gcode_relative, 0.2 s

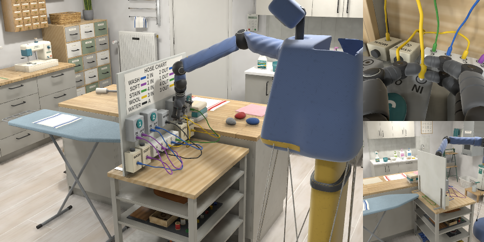R 901 -357 232, 19 -25 -95, -6 96 -26, 5, tips 0 -16 158, 15 10 162, -15 13 160. Base. Camera -516 1993 1134, 49 -81 -32, -86 -51 -2

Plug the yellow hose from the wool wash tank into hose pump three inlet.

G91 G1 X0.3 Y0.0 Z-0.3 A0.0 B0.0 C0.0 S0.0
M100 (thumb) 0.0 2.3 -0.5
M100 (index) 0.0 -1.8 -0.9
M100 (middle) 0.0 -1.9 -1.0
